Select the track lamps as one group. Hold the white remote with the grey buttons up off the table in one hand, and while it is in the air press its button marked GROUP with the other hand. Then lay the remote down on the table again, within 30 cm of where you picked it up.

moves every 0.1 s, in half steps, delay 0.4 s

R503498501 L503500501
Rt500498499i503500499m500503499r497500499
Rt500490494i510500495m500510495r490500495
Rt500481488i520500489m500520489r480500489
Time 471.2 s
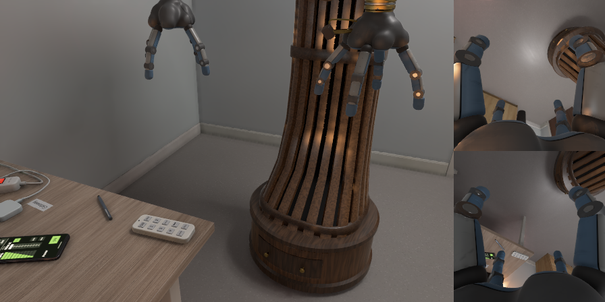C526 R460551505500600500583500444195t500390679i609500679m500609679r391500679e460487609 L577556442500600500417500556195t500610679i610500679m500390679r390500679e571496546

Rt500476483i524500485m500524485r476500485
Rt500482486i520500487m500520487r480500487
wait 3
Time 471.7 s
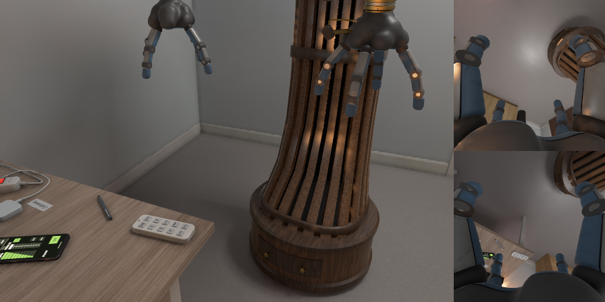C526 R460551505500600500583500444195t500377671i622500672m500622672r378500672e460487609 L577556442500600500417500556195t500610679i610500679m500390679r390500679e571496546

R503498498t500503503i500500499m500500499r500500499
R505504485498502501500t500511509i493500503m500493503r507500503 L493504497502496503500
R506510468494506501500t500514510i487500507m500487507r513500507 L484510493506490506500
R506516442489508502500t500507505i488500508m500488508r512500508 L473516486509484506500
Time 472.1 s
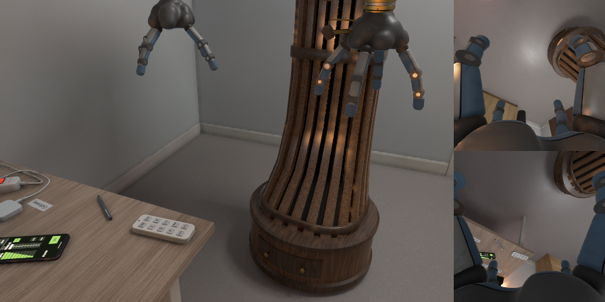C526 R460551505500600500583500444195t500363659i638500662m500638662r362500662e460487609 L577556442500600500417500556195t500610679i610500679m500390679r390500679e571496546

R506522423487512501500t500503503i495500503m500495503r505500503 L463522483511480510500
R507528413484514501500t500501502i496500503m500496503r504500503 L457526480512476511500
R510528409482514502500t500499499i497500502m500497502r503500502 L454526479513474513500
R511526408482514504500t500503501i491500505m500491505r509500505 L452524480513476513500
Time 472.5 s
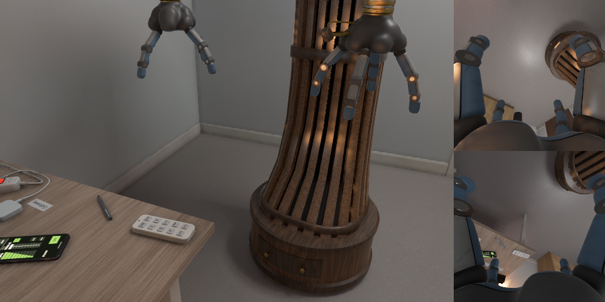C526 R461553497500600496581498441195t500375669i627500668m500627668r373500668e461489604 L573559441497600504413495550195t500610679i610500679m500390679r390500679e567493541

R510526409480514503500t500502501i499500501m500499501r501500501 L455526481513476513500
R509528408480514503500i501500499m500501499r499500499 L455526481513474513500
R509528408480514503500 L455526481513474513500
R510526407480514503500e514496442 L455526481513476513500
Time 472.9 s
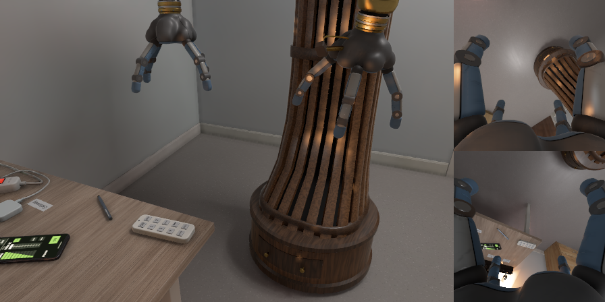C526 R462559479499599487575492434195t500375669i624500670m500624670r376500670e464490595 L563564437488598512407484533195t500610679i610500679m500390679r390500679e561489533

R509526408480514503500e514492439 L455526481513476513500
R509526408479514504500e519490436 L452526480512474511500
R510528407480514503500e523490434 L455526481512474511500
R509526408480514503500e526488428 L456526482513476513500
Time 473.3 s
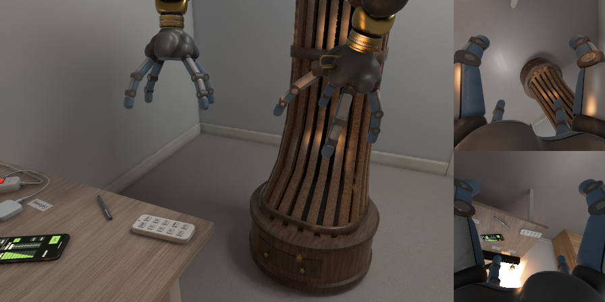C526 R463567456496596473566483427195t500377671i623500670m500623670r377500670e469491579 L551571432474594520405472510195t500610679i610500679m500390679r390500679e555481518

R509526408482514504500e530482427 L456526482513476513500
R509526408482514504500e534478418 L452526480513474513500
R511526411480514503500e539474415 L456526482512474511500
R509520424482512502500 L464520484511478510500
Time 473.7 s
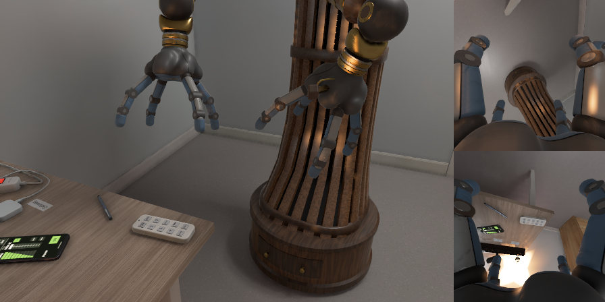C526 R465574434491592462558474423195t500377671i623500670m500623670r377500670e474488564 L539577427461589524408463487195t500610679i610500679m500390679r390500679e554477507

R506514437485508502500 L469516488508484509500
R504510457490506504500 L480512494504488507500
R503504475494504501500 L489504497502492503500
R501498490496502500500 L496500500
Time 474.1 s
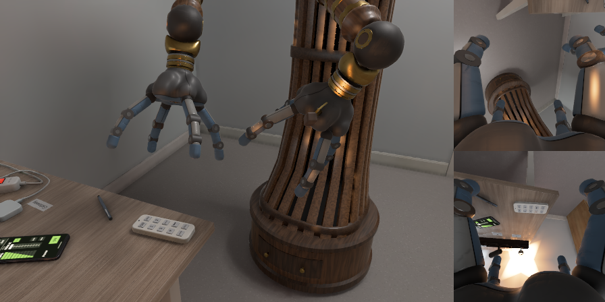C526 R466580414486587452551465421195t500377671i623500670m500623670r377500670e481483547 L528583423449583525415458467195t500610679i610500679m500390679r390500679e557474497

hold
R500496504
hold
hold
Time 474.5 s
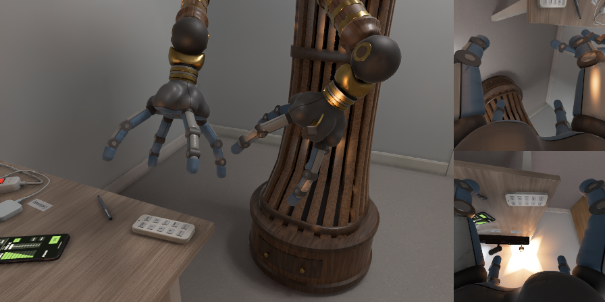C526 R467582407483584449549462421195t500377671i623500670m500623670r377500670e486480540 L525585421445580524419457460195t500610679i610500679m500390679r390500679e558473494

hold
R502496503 L504498502
R503494505
hold
L502498503
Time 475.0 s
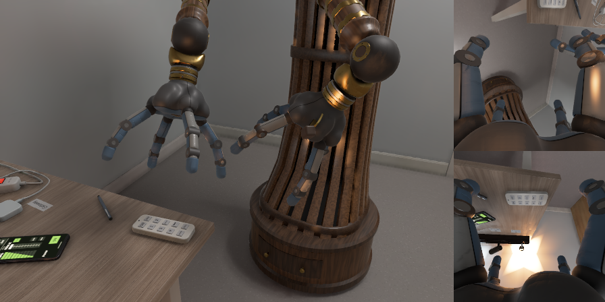C526 R466582407483584448549462422195t500377671i623500670m500623670r377500670e486480539 L525585421445580524419457460195t500610679i610500679m500390679r390500679e558474494

hold
hold
R502496503
L501496502
Re500504493 Le499504494
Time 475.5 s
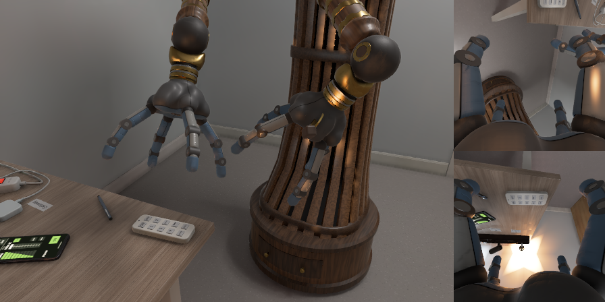C526 R467581407483584448549462422195t500377671i623500670m500623670r377500670e486481540 L525585422445580524419457460195t500610679i610500679m500390679r390500679e558474495

Re495512496 Le495510496
R502496503e494516499 Le495514496
Re494516499 Le493514497
Re493520500 Le492516498
Re491524501 L501496502e490518499
Re491526501 Le490520499
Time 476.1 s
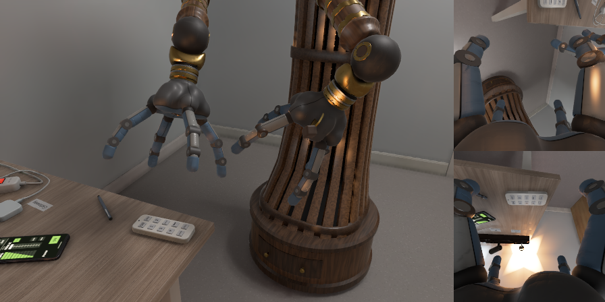C526 R467581407483584448549462422195t500377671i623500670m500623670r377500670e485483541 L525585422445581523419457460195t500610679i610500679m500390679r390500679e557475495

Re490528499 Le490522499
Re488530500 Le488524500
Re488532500 Le488524500
Re490532499 Le490524499
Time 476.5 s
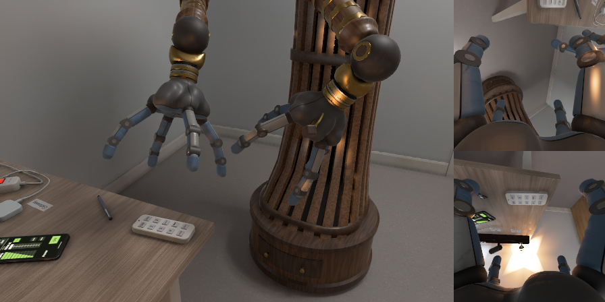C526 R467581407483584448549462422195t500377671i623500670m500623670r377500670e482491544 L525585422445581523419457460195t500610679i610500679m500390679r390500679e553479498

Re490530499 Le490524499
Re489530497 Le489524497
Re491530496 Le489524497
Re491530496 Le492526498
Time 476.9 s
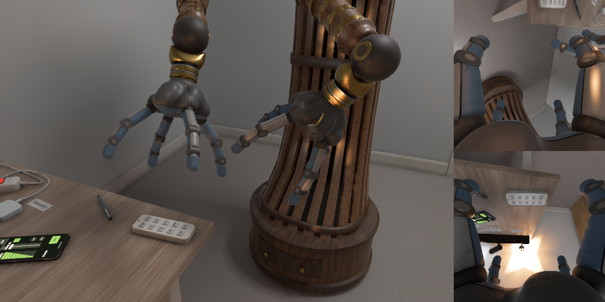C526 R467581407483584448549462422195t500377671i623500670m500623670r377500670e479499546 L525585422445581523419457460195t500610679i610500679m500390679r390500679e549485500

Re490528495 Le492526498
Re490528495 Le491524496
Re491528494 Le491524496
Re491528494 Le492524495
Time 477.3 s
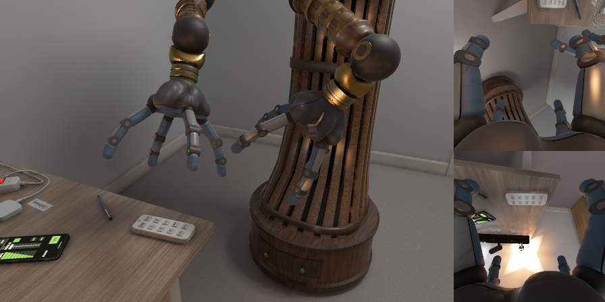C526 R467581407483584448549462422195t500377671i623500670m500623670r377500670e476507548 L525585422445581523419457460195t500610679i610500679m500390679r390500679e546490502

Re491528494 Le492524495
Re491528494 Le492524495
Re493522493 L501500502e494520494
Re495514492 Le496516493
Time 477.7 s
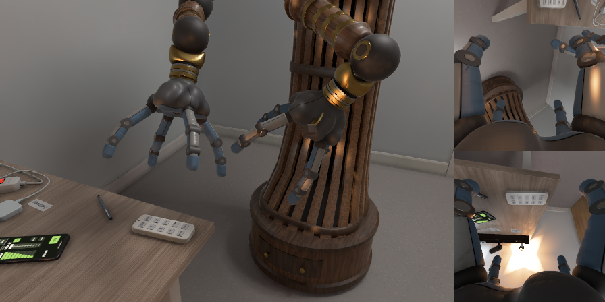C526 R467581407483584448549462422195t500377671i623500670m500623670r377500670e474512548 L525585422445581523419457460195t500610679i610500679m500390679r390500679e544494503

R503500501e497510492 Le499512494
Re499508491
hold
hold
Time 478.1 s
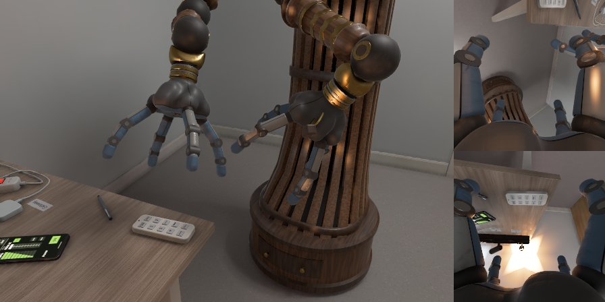C526 R467581407483584448549461422195t500377671i623500670m500623670r377500670e471520548 L525585422446581523419457460195t500610679i610500679m500390679r390500679e541500504

hold
hold
R494512487497500502500 L502498511507498503500
R484528467495502503500 L499496522514498503500
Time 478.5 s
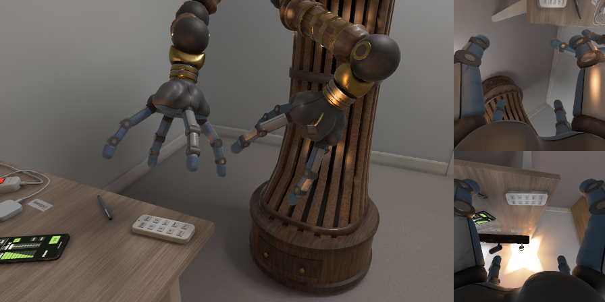C526 R467581407483584448549462422195t500377671i623500670m500623670r377500670e471522548 L525585422446580524419457460195t500610679i610500679m500390679r390500679e541501504

R478544450492502503500 L498492532519496505500
R474550439488502503500 L498492539523496507500
R471548442487502506500 L498492539523498507500e497480476
R476542449489500505500 L501492535522498505500e493468469
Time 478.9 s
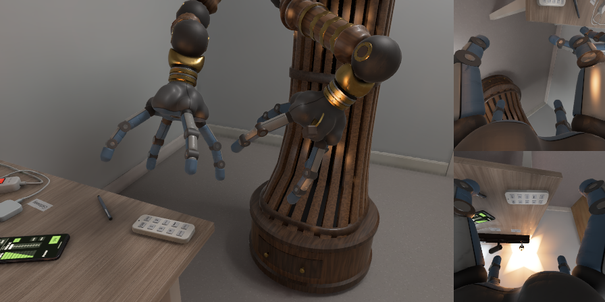C526 R465584404482583447549461422195t500377671i623500670m500623670r377500670e473521545 L525584424444578527420458457195t500610679i610500679m500390679r390500679e541500503

R483536461492500503500 L501492528517498504500e495470470
R488528472 L499492522514498503500e499476475
R493520485497502502500 L498494515510500501500e501480478
R499512494 L502496511506500501500e502486480
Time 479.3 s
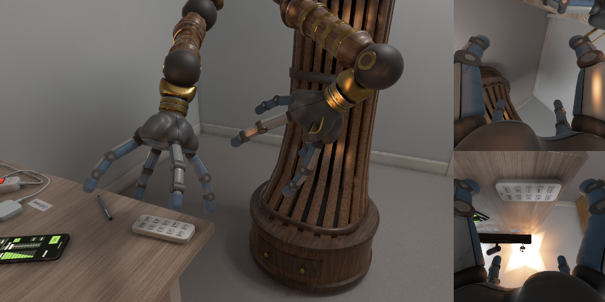C526 R459594392480579442549456425195t500377671i623500670m500623670r377500670e478518537 L524583432440571537423461449195t500610679i610500679m500390679r390500679e540498501

R500506500 L501498506503500501500e503492486
hold
hold
hold
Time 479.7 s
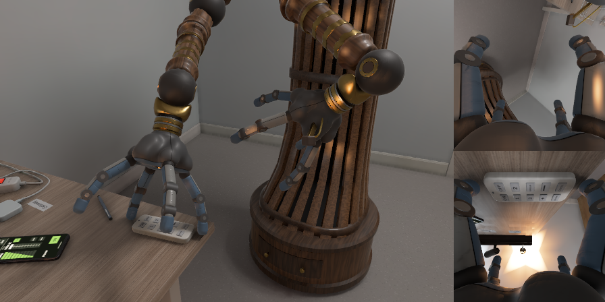C526 R457601385479577439549454426195t500377671i623500670m500623670r377500670e485513527 L524582436438566542424465445195t500610679i610500679m500390679r390500679e538492497

hold
L501498502
R503500508497498499500t500506504i495500504m500495504r505500504
R504500514t500512507i500499500m500489507r511500507
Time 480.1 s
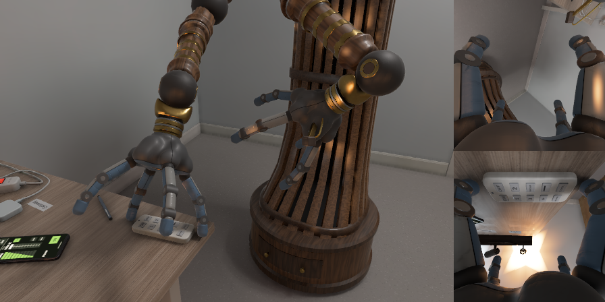C526 R457601385478577440549456425195t500377670i624500670m500623670r377500670e486511525 L524582436438566543424465444195t500610679i610500679m500390679r390500679e538490496

R506500517t500513508m500488508r512500508
R507502519t500511506i501498499m500487506r513500506
R506504517t500508503m500488503r512500503
R504510514t500506501m500488501r512500501
R504510510t500505500m500495500r505500500
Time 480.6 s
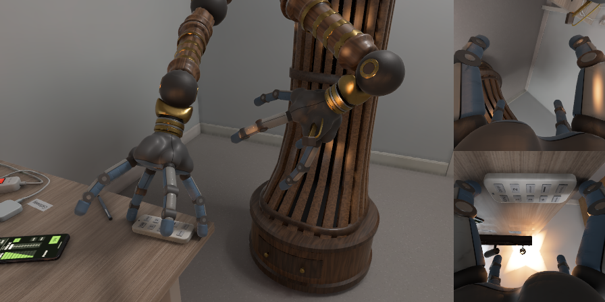C526 R457601386478577440549456425195t500383675i623502671m500617675r383500675e485513528 L524582436438566543424465444195t500610679i610500679m500390679r390500679e538490496

R504510507m500496500r504500500
Rt500504500
Rt500505500
Rt500503501
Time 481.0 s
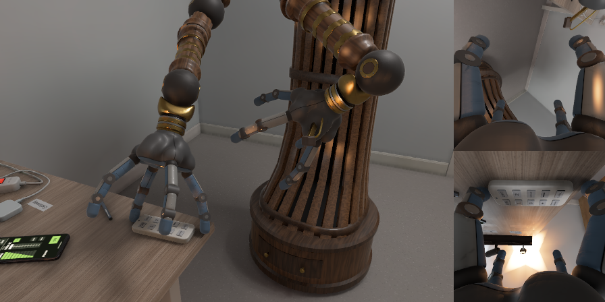C526 R457601388478577440549455425191t500392679i624503670m500603679r397500679e484515530 L524581436438566543424465444195t500610679i610500679m500390679r390500679e538490496

Rt500503501m500499500r501500500
R503504505t500503501
hold
hold
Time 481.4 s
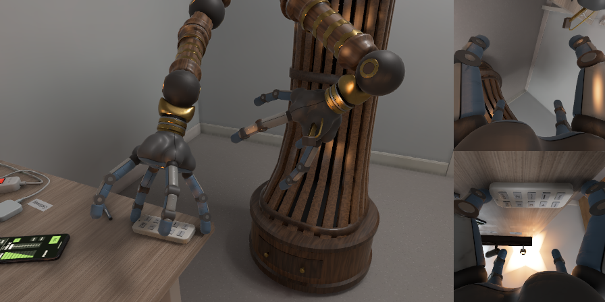C526 R458602389478577440549456425184t500396678i625503670m500600679r400500679e484515530 L524582436438566543424465444195t500610679i610500679m500390679r390500679e538490496

hold
Rt500502500
Rt500508500m500496500r504500500
Rt500497500
Ri500497500m500496500r504500500
Rt500496500i497497501m500499500r501500500
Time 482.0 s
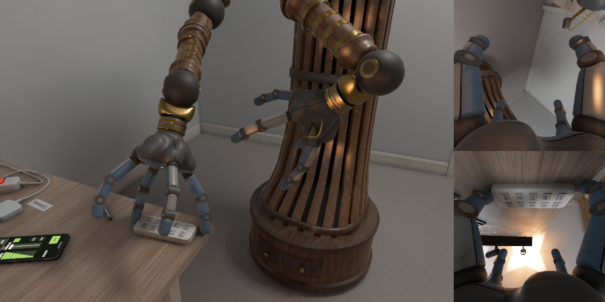C526 R458602389478577440549455425180t500399679i624503670m500599679r401500679e484515530 L524581436438566543424465444195t500610679i610500679m500390679r390500679e538490496

Rt500501500i493498503m500494501r506500501
Rt500505501i488499505m500489502r511500502
Rt500506502i487498506m500488502r512500502
Ri487498506
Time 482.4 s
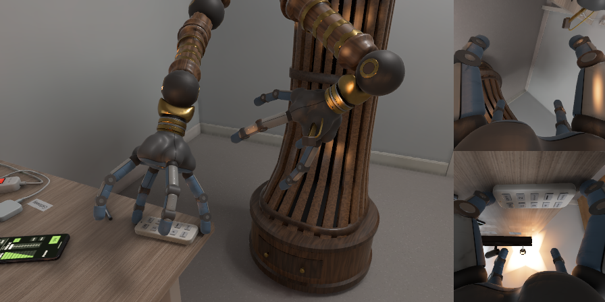C526 R458602388479577439549455426174t500401680i623501670m500595679r405500679e484516531 L524581436438566543424465444195t500610679i610500679m500390679r390500679e538490496

Rt500503501
hold
hold
hold
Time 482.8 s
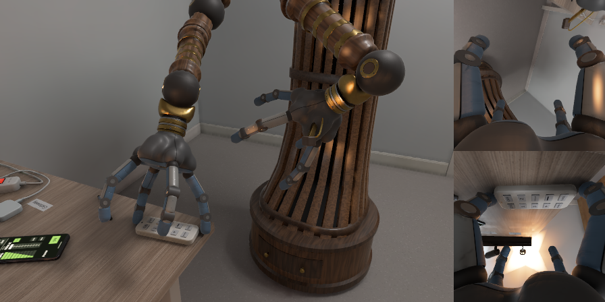C526 R458602389479577440549455425160t500405681i621503671m500585681r415500681e484516531 L524581436438566543424465444195t500610679i610500679m500390679r390500679e538490496

hold
R498486508i491497504m500501500r499500500 L487498494497502499500e499484484
R497468511t500499500i492497504m500502500r498500500 L473496486496502500500e498468473
R492444517498492501500t500501499i491497504m500497499r503500499 L456494475494502499500e500474477
R489430521500482500500t500507499i492498504m500496499r504500499 L442494468492504498500e504488483
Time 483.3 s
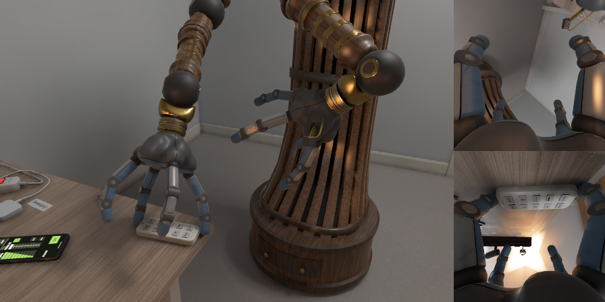C526 R458602389479577440549455425156t500407681i619503672m500582681r418500681e484516531 L524582436438566543424465444195t500610679i610500679m500390679r390500679e538490496

R479428523500476500500t500508500 L435494463489506497500e507496484
R474432523500470500500t500510500i491498504m500497499r503500499 L431494461487504498500e507494481
R473440524500468500500 L430494459488504500500
R473440521500470500500t500507500i490496504 L430492459488504500500
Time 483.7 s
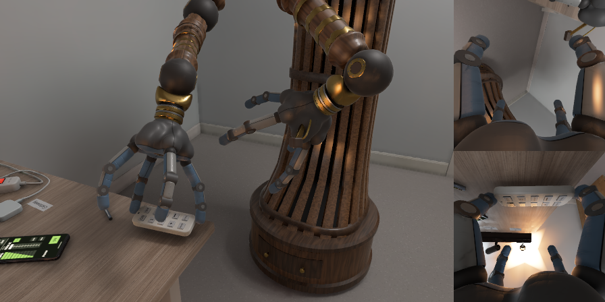C526 R456592392482577438553455429155t500405680i615503675m500580681r420500681e476518538 L514581431440568542423464448195t500610679i610500679m500390679r390500679e537485493

R475444520502472499500t500505500i490494505 L437494464488504500500
R477448516501474497500e466466502 L445494468490502499500
R485462514499480498500e476472499 L462496477493500500500
R492474510500488500500e487480494 L477496486494500501500e512512485
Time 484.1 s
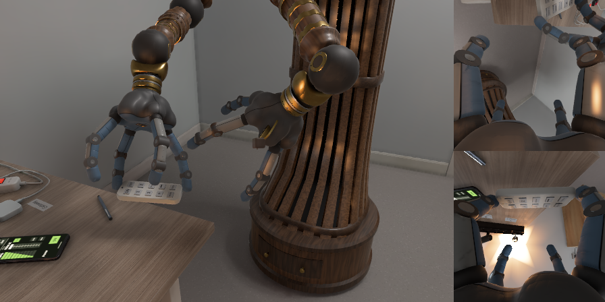C526 R452580396494576436566455440148t500410680i615505675m500577680r423500680e468515544 L500581422442572539420461454195t500610679i610500679m500390679r390500679e538484490

R500488504i491495503 L490498495
R501494502500498500500
hold
hold
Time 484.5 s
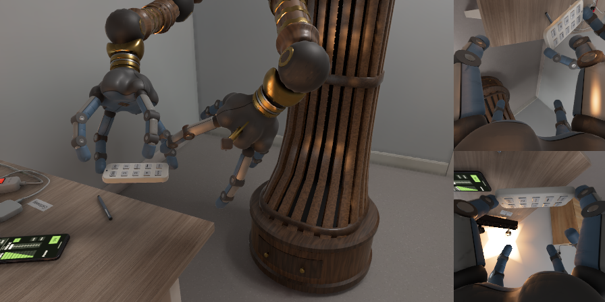C526 R447571399505576436575455452149t500409679i615504676m500577680r423500680e460510548 L489580416444574537419459458195t500610679i610500679m500390679r390500679e541483485

hold
hold
hold
hold
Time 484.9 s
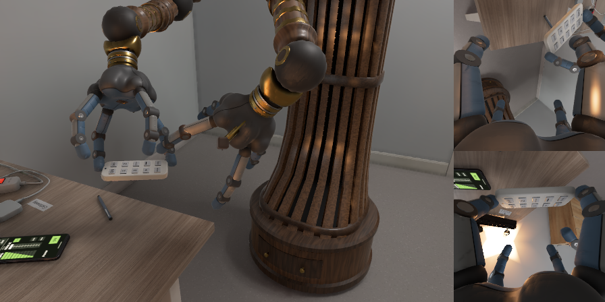C526 R447570399506576436576455454149t500409679i615504676m500577680r423500680e459509548 L488580415443574535419459458195t500610679i610500679m500390679r390500679e541484485

hold
Rt500510501i486495505m500494500r506500500 L482506509
Rt500517501i477495507m500485499r515500499 L459516518
R503498501m500485499r515500499 L447524521
Rt500522500i470493508m500483498r517500498 L445524522
Rt500519500i470490508 L458516519
Ri472488508m500494499r506500499 L472510512
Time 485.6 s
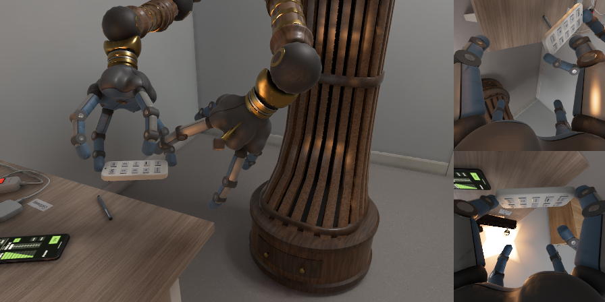C526 R447570399506576436576455453145t500410679i615504676m500575680r425500680e459509548 L485581416443574536419459458195t500610679i610500679m500390679r390500679e541485486

L486510508
Ri473485508 L497512507
L500512504
L502514503
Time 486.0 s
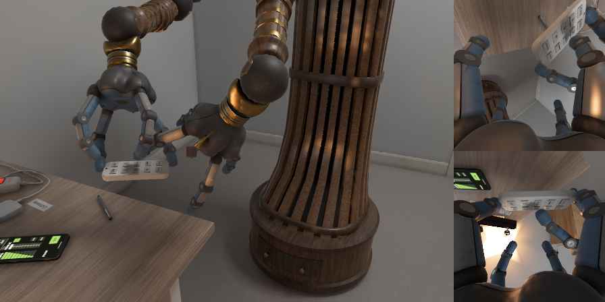C526 R447570399506576436576455454121t500415680i613510676m500556678r444500678e459509548 L473587421444575536419459458195t500610679i610500679m500390679r390500679e542488486

L503516505
L503518505
L503514505
Lt500496502
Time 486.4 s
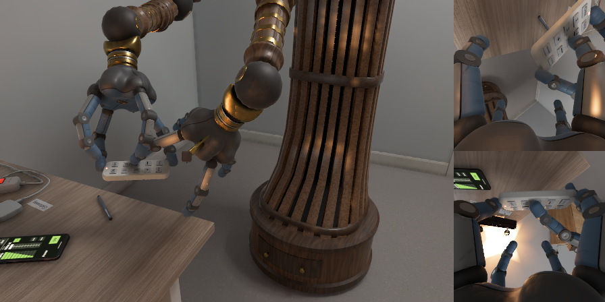C526 R447570399506576436576455453121t500416679i614510676m500556678r444500678e459509548 L472589421443574536419459458195t500610679i610500679m500390679r390500679e543490485

Lt500495502
Lt500494502
L504500502t500493503
L504488500t500493503
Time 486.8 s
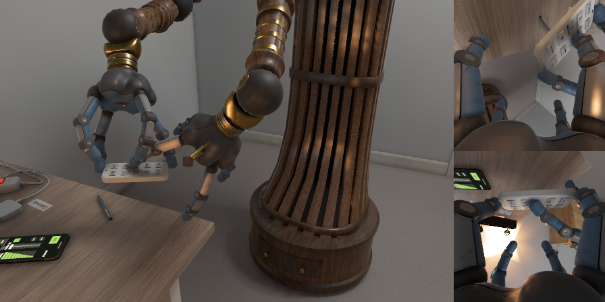C526 R447571399506576435576455454121t500415679i615508676m500556678r444500678e459510548 L471592422442573535420456459195t500614677i610500679m500390679r390500679e544492485

L506476499t500492503
L508472497
L510476496
L506484499t500499500
Lt500503499e509496480
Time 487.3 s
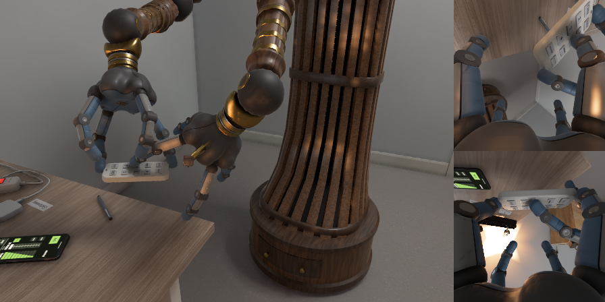C526 R447571399506576435576454454121t500415679i615508676m500556678r444500678e459510548 L471591421442573535420456458195t500611678i610500679m500390679r390500679e544491486

R504498502502500499500 Lt500504498
Lt500504499
hold
hold
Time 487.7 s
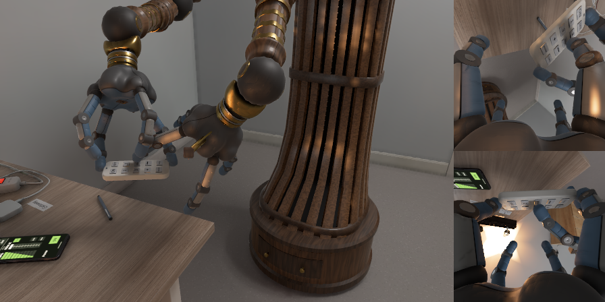C526 R447570399506576436576455454121t500415679i615508676m500556678r444500678e459509548 L472587421443574535419458458195t500605680i610500679m500390679r390500679e542488486

hold
L506496501
hold
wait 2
Rt501515500i475487507m500503500r497500500 L522490493
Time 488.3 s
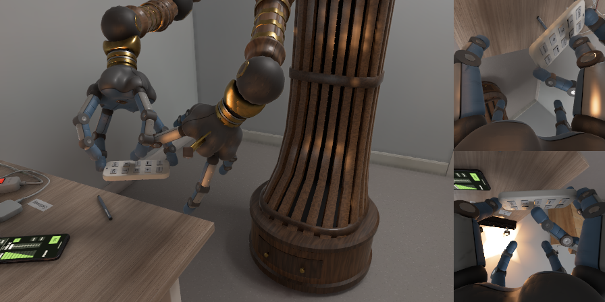C526 R447570399507577436576454453121t500416679i615508676m500556678r444500678e459509548 L472587421443574535419459458195t500610679i610500679m500390679r390500679e542488486

R503498501t500513500i477488507m500506501r494500501 L545484486
R507504500498506501500t500511500i478488507m500507501r493500501 L568476477
R512514500497512502500t500510500i479489507m500506501r494500501 L584472472
R516526499496518500500i480489506m500505500r495500500 L592476474
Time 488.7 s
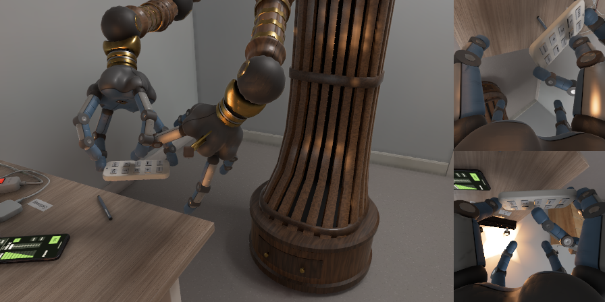C526 R447570399507577436576454453121t500416679i615508676m500556678r444500678e459509548 L474586420443574535419459458195t500610679i610500679m500390679r390500679e542487486

R521534499494524499500t500510500 L595482479e513496475
R524538497492528498500i481489506m500503500r497500500 L595488483e515498474
R524542497490530499500t500510500 L598492487e517506475
R524544497491532501500 L600494487
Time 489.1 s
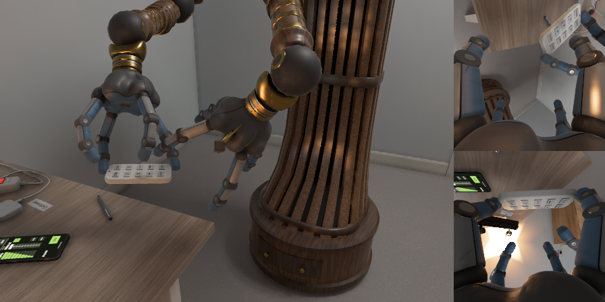C526 R448573398502576435573454449128t500415679i615508676m500563679r437500679e460511548 L489581415443574535419458458195t500610679i610500679m500390679r390500679e541486486

R524548497493530500500m500501500r499500500 L599494488
R517558494493522500500 L591496491
R509564492496514500500t500510501 L579496491
R503550493498508501500 L557496493
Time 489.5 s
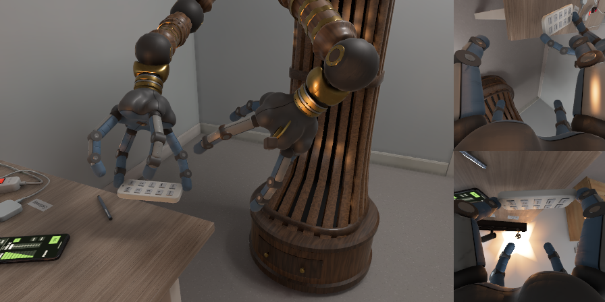C526 R452584397487571431558449436132t500414679i615508676m500566679r434500679e469522550 L512579411443574535420458458195t500610679i610500679m500390679r390500679e543486483

R500532496 L534496498
R500520500 L517498501
R499514503 L507498503
R500510504
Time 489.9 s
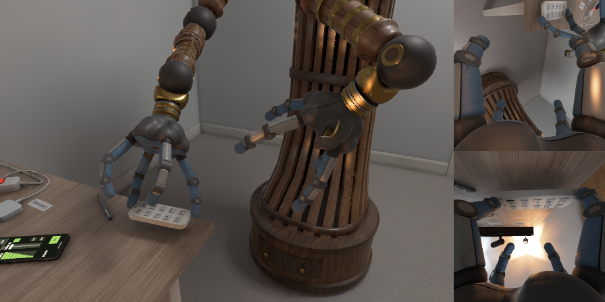C526 R454595395479569431550447432133t500413679i615508676m500566679r433500679e477526548 L528578409443574535420458458195t500610679i610500679m500390679r390500679e546488480

R502508503
R504504502
hold
R503502501
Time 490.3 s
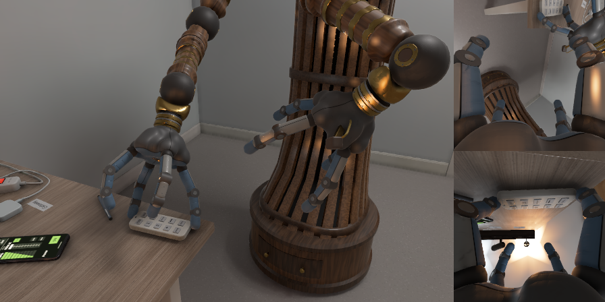C526 R454601395478569431550447431134t500413679i615507676m500567679r433500679e479526545 L531578408443574535419458458195t500610679i610500679m500390679r390500679e547489479

hold
hold
hold
hold
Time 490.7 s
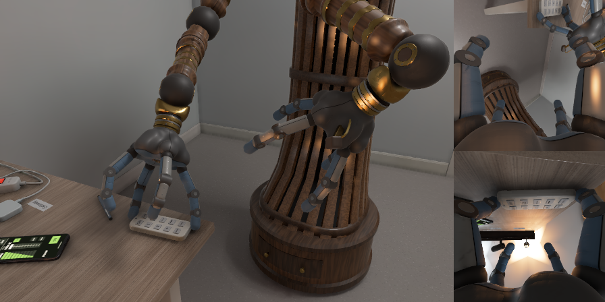C526 R454601395479569431549446432134t500413679i614508676m500567679r433500679e479526545 L531578408443574535419458458195t500610679i610500679m500390679r390500679e547489479

L500498500
hold
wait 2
R501498502t500505500i491496503
R501496502t500499500i500500501
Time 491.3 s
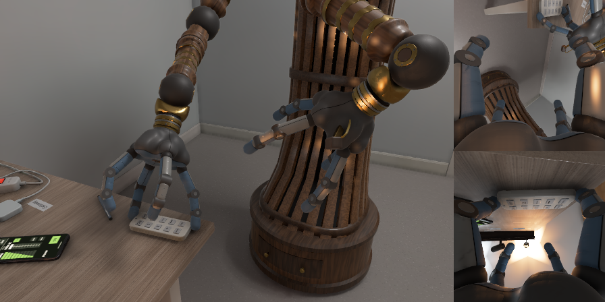C526 R454601395479569431549446431134t500413679i614508676m500567679r433500679e479526545 L531578408443574535419458458195t500610679i610500679m500390679r390500679e547489479

R503494501i501500499m500501500r499500500
Rt500499500i501499499m500502500r498500500
R502494503t500498500i501499498m500503500r497500500 L502498503
R502490503t500498500i502499498m500504500r496500500
R502482503t500493500i509496494m500513500r487500500
R503476508t500489499i516494490m500523500r477500500
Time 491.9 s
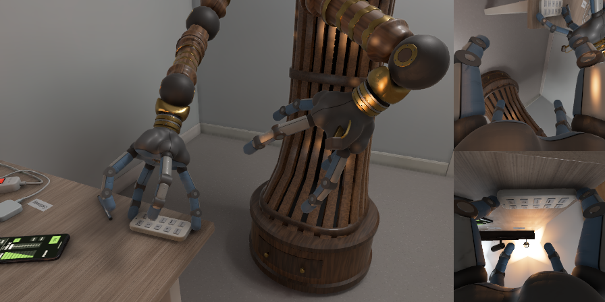C526 R454601395478569431550447431137t500411679i616509675m500567679r433500679e480526545 L531578408443574535419458458195t500610679i610500679m500390679r390500679e547489479

R507468519t500485499i519494489m500532500r468500500e484502517
R514460534t500486500m500530500r470500500
R519456554t500486497i507498496m500526496r474500496 L501498502
R524454570t500486494m500520492r480500492
